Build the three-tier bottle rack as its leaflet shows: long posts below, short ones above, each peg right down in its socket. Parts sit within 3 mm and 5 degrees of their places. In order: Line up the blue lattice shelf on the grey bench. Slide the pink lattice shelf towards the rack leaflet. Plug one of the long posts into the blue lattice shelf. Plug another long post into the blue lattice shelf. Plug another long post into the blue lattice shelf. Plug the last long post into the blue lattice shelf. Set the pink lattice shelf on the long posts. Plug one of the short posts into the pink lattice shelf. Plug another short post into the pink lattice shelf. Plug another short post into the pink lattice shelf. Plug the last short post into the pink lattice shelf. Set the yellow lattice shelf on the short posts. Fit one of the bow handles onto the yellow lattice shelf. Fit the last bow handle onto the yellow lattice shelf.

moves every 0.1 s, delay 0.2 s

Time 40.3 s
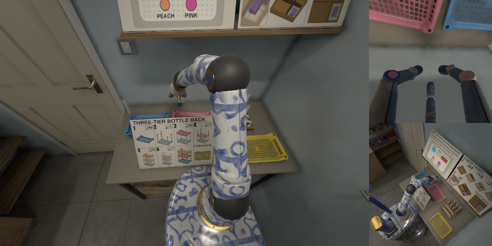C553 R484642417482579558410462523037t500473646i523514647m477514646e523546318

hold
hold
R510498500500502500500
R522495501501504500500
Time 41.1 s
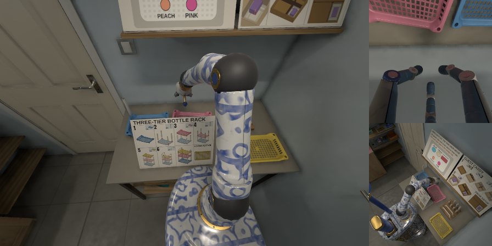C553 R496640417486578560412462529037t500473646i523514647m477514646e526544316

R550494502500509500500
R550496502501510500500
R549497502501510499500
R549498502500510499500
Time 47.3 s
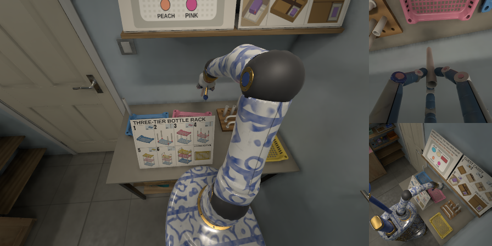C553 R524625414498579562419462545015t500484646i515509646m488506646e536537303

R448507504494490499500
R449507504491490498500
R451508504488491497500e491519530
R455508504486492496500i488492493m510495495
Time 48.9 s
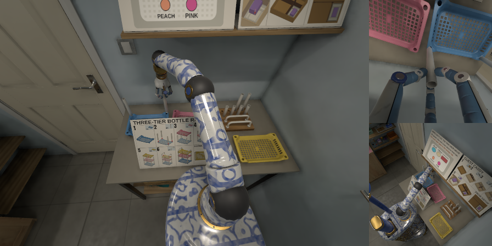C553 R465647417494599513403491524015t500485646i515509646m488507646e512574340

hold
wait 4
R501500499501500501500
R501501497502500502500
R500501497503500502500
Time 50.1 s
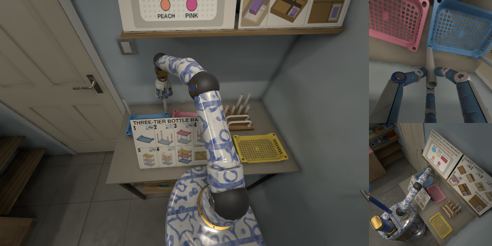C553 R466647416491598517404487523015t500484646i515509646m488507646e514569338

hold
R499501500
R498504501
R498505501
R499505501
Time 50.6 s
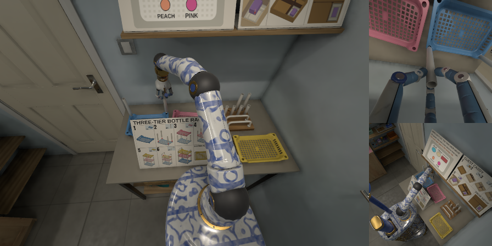C553 R465647416491598517404487523015t500484646i515509646m488507646e514569338

R500505500
R500505500
R500505500i489492494m509496496
R500506500
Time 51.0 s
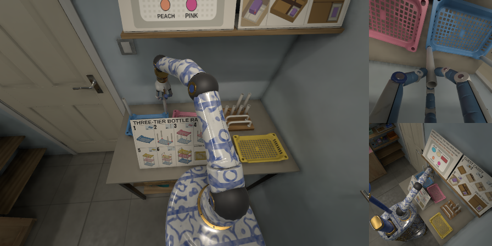C553 R465650416491598517404487523015t500484646i515509646m488507646e514570338

R500506500
R500505500
R500504500
R500505500
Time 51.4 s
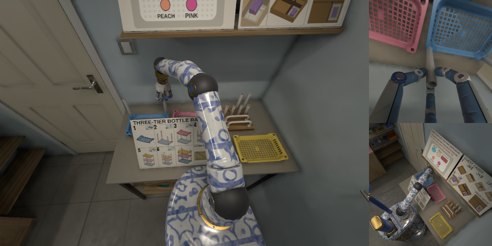C553 R465652417491598517404487523015t500485646i515509646m488507647e514571339

R500505500
R500499500i488491493m510495494
R501499500t500510495i487491493m511495494
hold
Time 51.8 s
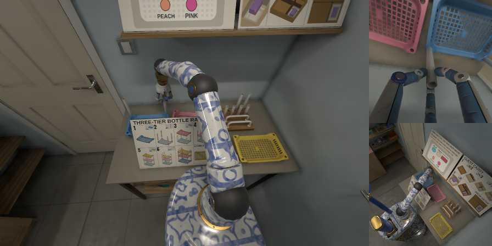C553 R465654417491598517404487523015t500485646i515509646m488507647e514572339

Rm510495495
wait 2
Rt500508496i490493494m508496496
Rt500503499i496498499m503499499
Rt500499500i501500500m499500500
Rt500499500i501500500m499501500
Rt500498500i501501500m499501500
Rt500498500i502501500m498501500
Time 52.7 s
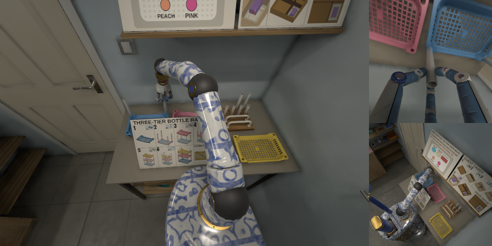C553 R465653417491598517404487523018t500483646i517510647m487507647e514571339

Rt500494500i505503500m494503500
Rt500492500i507504500m490505500
Rt500493500i505503500
Ri502501500
hold
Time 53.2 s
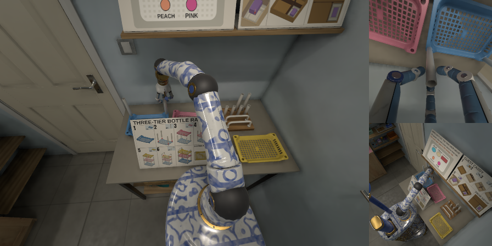C553 R465654417491598517404487523029t500477646i521512647m482510647e514571339

Rm499501500
hold
R500499500
hold
R500498499
R500495499
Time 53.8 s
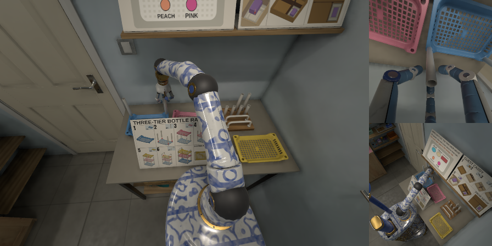C553 R465653417491598517404487523038t500473647i523514647m477514647e514571339

R500488500
R502481500501500501500
R512477500504502501500
R525476500509504502500
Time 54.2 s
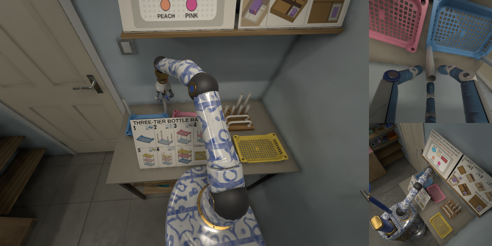C553 R465650417491598518404487523038t500473647i523514647m477514647e514570338

R534482499513505504500
R540490499514506504500
R543494500515507504500
R546495501516508504500
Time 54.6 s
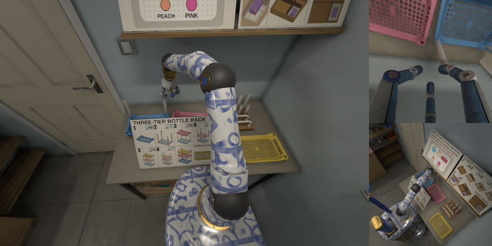C553 R476641417488594533406478527038t500473647i523513647m477514647e522558330

R550495500514509503500
R553495501512509503500
R553496502509509502500
R553497501507509501500
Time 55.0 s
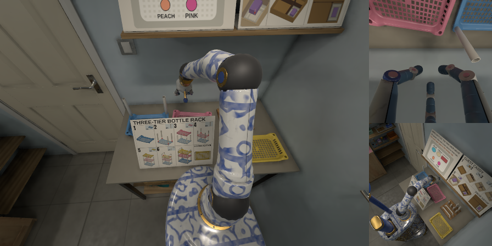C553 R497638418488583554411467532038t500473647i523513647m477514647e530546318

R552498502504509500500
R553498502502510499500
R552499502501510499500
R552499502500510499500
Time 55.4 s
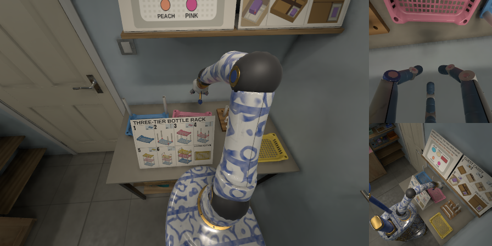C553 R521637419495578563417462540038t500473647i523513647m477514647e535542313

R553499503499509500500
R552500503498509500500
R552501502496509500500
R552501503493509501500
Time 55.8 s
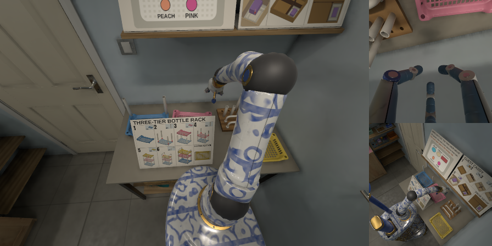C553 R545636420504578562423462552038t500473647i523513647m477514647e542542312

R554503503490509502500
R553504504489509502500
R551504504487508503500
R551505505485508503500
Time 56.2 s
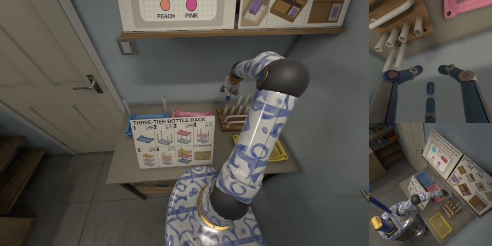C553 R569638421510585552432468566038t500473647i523513647m477514647e552547315

R548508508485507504500
R538511511486506504500
R524513513488504503500
R511513513491501502500
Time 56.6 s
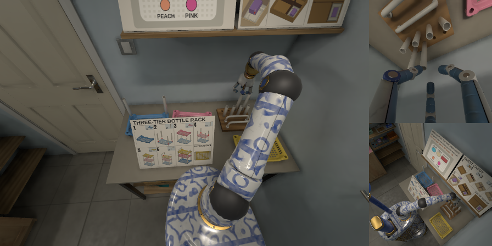C553 R590641423510595530442481579038t500473647i523513647m477514647e563560325

R503508508496500501500
R500503503
hold
hold
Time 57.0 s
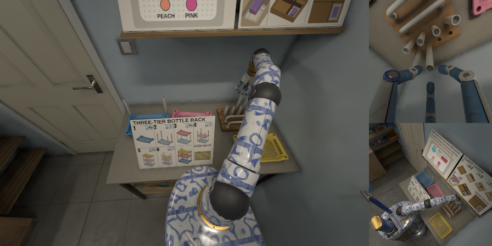C553 R595646427507598519444488582038t500473647i523513647m477514647e566579337

hold
hold
R500505500
R500512499
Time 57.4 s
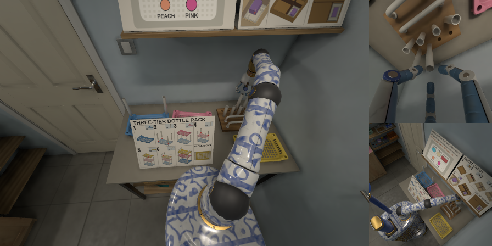C553 R595646427507598520444488582038t500473647i523513647m477514647e566579337

R500516499
R500517499t500503500i497499500m503498500
R500516499t500505500i496497500m505497500
R500514499t500505500i496497500
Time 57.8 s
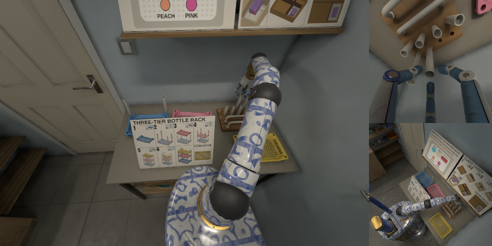C553 R595652427508598520444488582037t500473647i523513647m477514647e566579337

Rt500505500i496497500m505497500
R500502500t500505500i495498500m505497500
Rt500505500i495498500m505497500
Rt500505500i495498500m505497500
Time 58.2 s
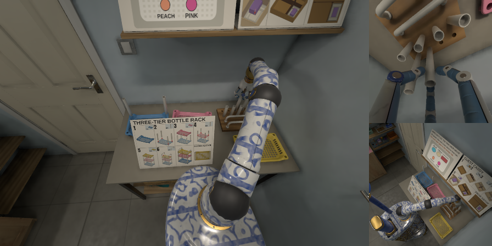C553 R595656427508598520444488582025t500480647i518510647m482510647e567580337

Rt500505500i495497500m505497500
Rt500501499i498498499m502499499
Rt500505497i492495495m508495495
Rt500510494i486491491m513492491
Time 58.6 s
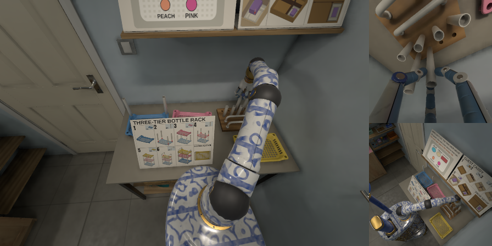C553 R595656427508598520444488582017t500484647i515510648m486508648e567580337

Rt500514493i483490490m516491490
hold
R500498500t500509496i489493494m510495495
R500490500i489492494
R499480498
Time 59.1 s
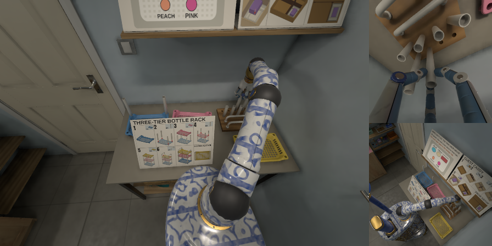C553 R595656427508598520444488582015t500484646i514509646m488507646e567580337

R497471493504500498500
R495466487508500497500
R492460480511500496500m511494494e495445460
R490457475513500495500t500511495i487491492m513493493
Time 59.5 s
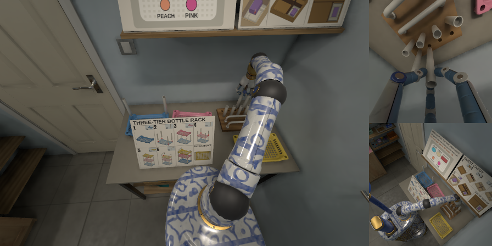C553 R594647425509597524443485581015t500484646i514509646m488507646e566574334

R485459472513499495500t500512494i485490491m514492492
R478465472512498496500t500513494i484489490m515492491
R466478478509497498500
R457490484505495499500
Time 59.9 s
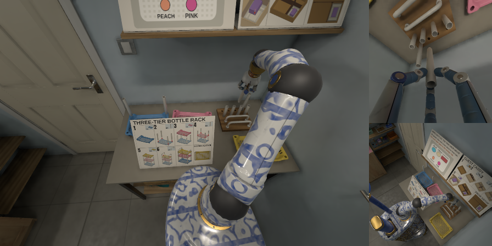C553 R588628415516589543441474576015t500484646i514509646m488507646e561550315

R452496488503493500500t500511495i487490492m512493493
R450498489503492501500t500512494i485489491m513492492
R450499489503492502500t500511495i487490492m512493494
R450500489502493502500t500510496i488491494m510495495
